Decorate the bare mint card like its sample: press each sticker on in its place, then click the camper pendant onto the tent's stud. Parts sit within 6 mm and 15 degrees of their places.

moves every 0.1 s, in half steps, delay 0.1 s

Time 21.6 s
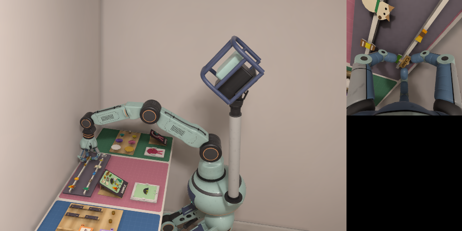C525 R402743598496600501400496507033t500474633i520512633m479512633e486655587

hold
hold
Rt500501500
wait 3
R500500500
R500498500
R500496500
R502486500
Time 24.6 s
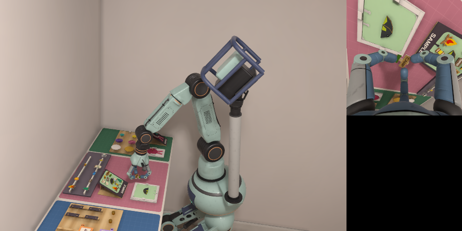C525 R478734552494600499402494517032t500475632i520512632m480512633e539609574

R513540491
R504522498
R500508500
hold
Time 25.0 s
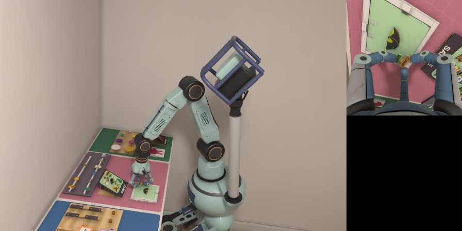C525 R481741550500600500401500517032t500475632i520512632m480512633e532612571

hold
R498510500
R496520502
R498520502
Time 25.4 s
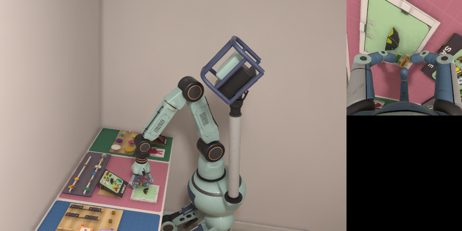C525 R480743550500600500401500517032t500475632i520512632m480512633e531612570

R500516500m502499499
Rt500501500i499500500m501500500
R500502500t500499500i501501500m499501500
Rt500496500i503502500m497502500
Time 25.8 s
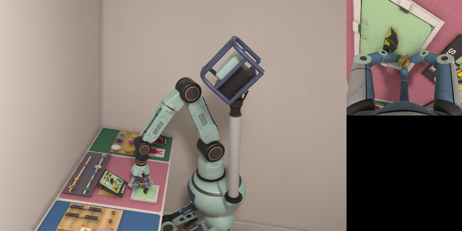C525 R480746550500600500401500517032t500475633i520512633m480512633e528614569

Rt500495500i504502500m496502500
Rt500497500i504502500m496502500
hold
Rt500501500
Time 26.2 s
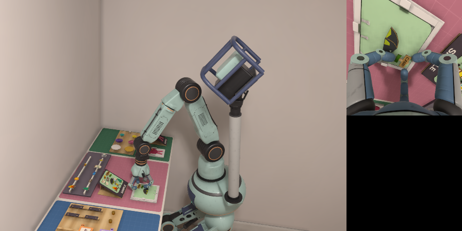C525 R480746550500600500401500517041t500470633i524514633m476514633e528614570

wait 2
R502486498498500498500
R503476492496500496500
R510484477487500495500
R516498464479500492500
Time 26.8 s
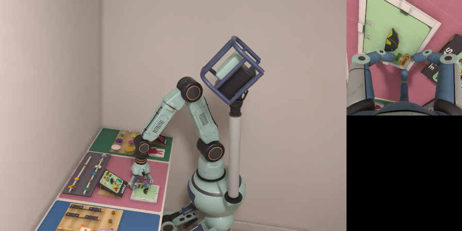C525 R481743549501600498401501517042t500471633i525514633m475514633e530613570

R511506471481502494500
R506508483487500495500
R503508494
hold
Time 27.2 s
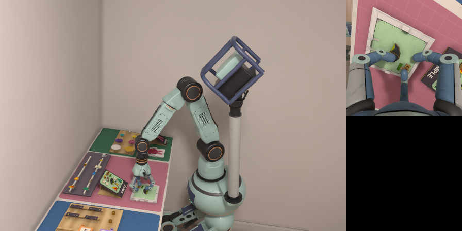C525 R483744543505599486402508517042t500471633i525514633m475514633e529613570

R500504500
R500504502
R500504502
hold
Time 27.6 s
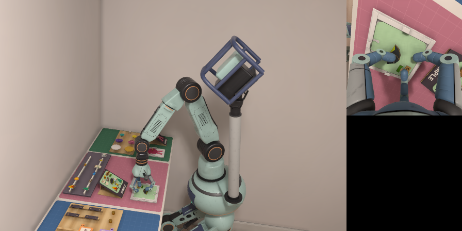C525 R483745543506599485402508516041t500471633i525514633m476514632e529613570

R500504500
hold
R500504500m498501502
R500504500
hold
Rm497501503
hold
Rm496502503
R500502500
R502494496m495502504
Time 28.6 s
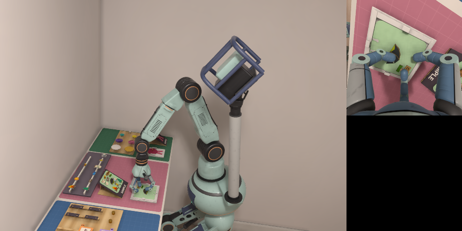C525 R483745543505599486402508517040t500471633i525514633m477514631e528614570

R501480494
R496460498498500504500
R484446506497498510500m501500499
R468448517498492520500m503499498
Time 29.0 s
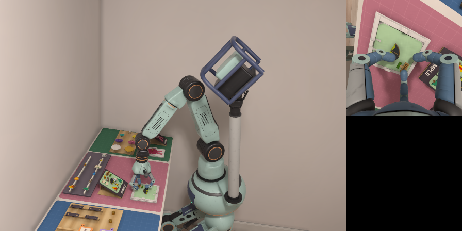C525 R482739543503599485401506516044t500471633i525514633m472515635e532612571

R452454525499490530500t500505500i496498500
R445466528499488534500m508496498
R443474528501488534500t500505500i496498500m505497499
R439480528505490534500t500503500i496497500m505497499
